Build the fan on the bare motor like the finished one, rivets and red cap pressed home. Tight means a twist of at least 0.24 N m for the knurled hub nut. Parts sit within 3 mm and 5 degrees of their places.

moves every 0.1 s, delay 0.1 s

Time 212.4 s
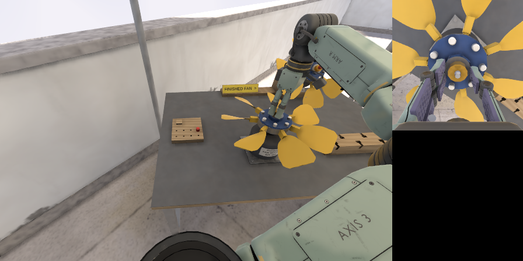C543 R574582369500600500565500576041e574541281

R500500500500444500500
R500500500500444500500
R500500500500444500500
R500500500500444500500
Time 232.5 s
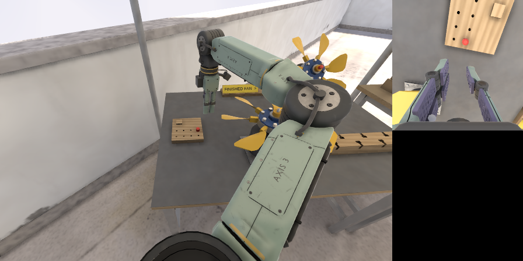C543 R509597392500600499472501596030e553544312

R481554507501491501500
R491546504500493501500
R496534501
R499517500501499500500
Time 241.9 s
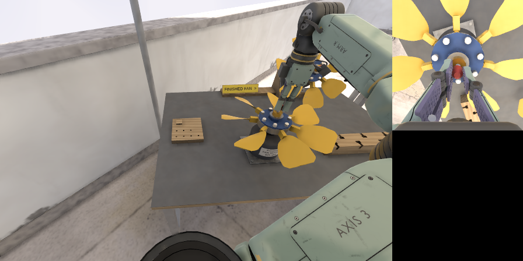C543 R574577369500600500520500598016e572537281

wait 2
R500498500
R500496500
R500496500
hold
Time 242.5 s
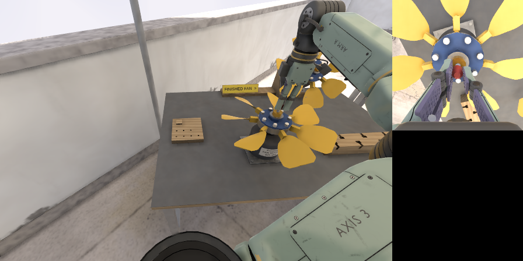C543 R574576369500600500520500598016e572537281

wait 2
R500501500
R499502500
R499503501
R499505501
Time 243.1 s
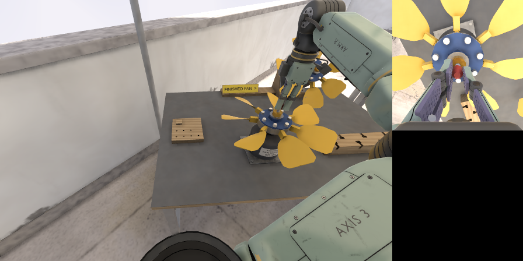C543 R574576369500600500520500598016e572537281

R500506500
R500506500
R500505500
hold
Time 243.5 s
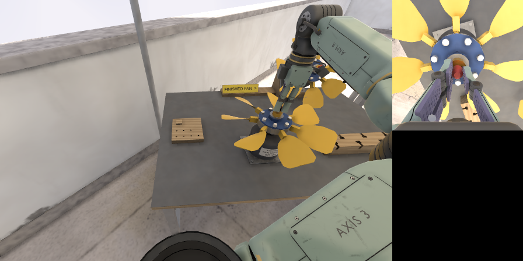C543 R574578369500600500520500598016e572538281

hold
R500500499
R500503500
R500506500
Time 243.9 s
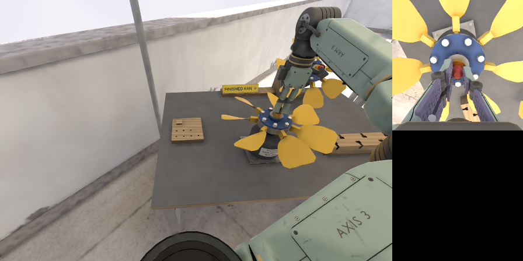C543 R574579369500600500520500598016e572538281

R500509500
R500510500
hold
hold
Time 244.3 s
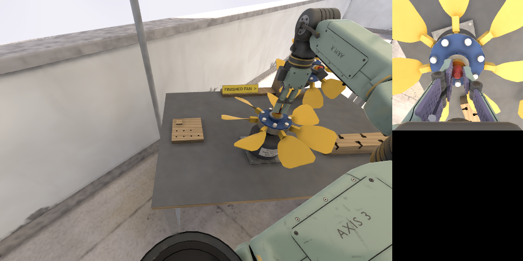C543 R574579370501600501520499598016e573538281

hold
hold
R500511500
R500512500
R500514500
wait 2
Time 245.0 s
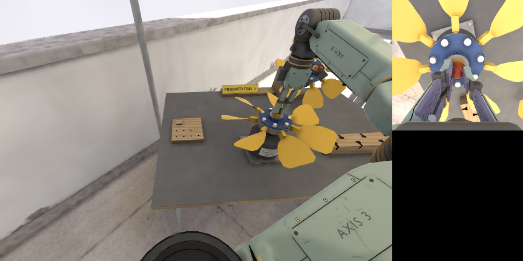C543 R574580370501600501520498598016e573538281

hold
R500508499
R500503499
R500500499
R500498499
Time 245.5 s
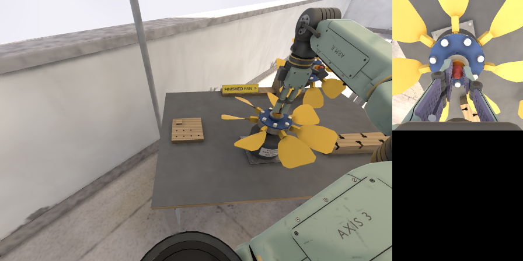C543 R574579369500600501520499598016e573538281

hold
hold
R500499499
R500500499499500500510
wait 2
